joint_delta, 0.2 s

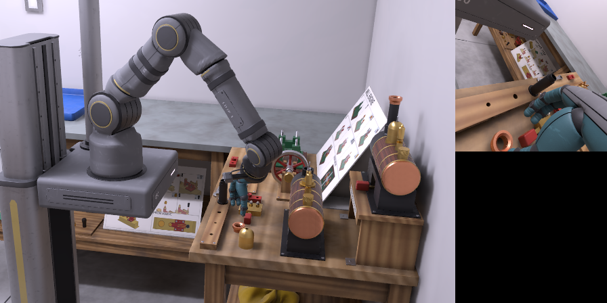R joints 17 34 2 108 29 67 -150, 380 -17 67, 0 0 -100, -43 90 0, 44, tips 13 11 104, 20 67 105, 5 68 105. Torso joints 583. Base. Camera 505 -1173 636, -13 93 -34, 99 15 4

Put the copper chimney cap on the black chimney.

R502538503492504472487499t500500500i500500500m500500500 B500500500
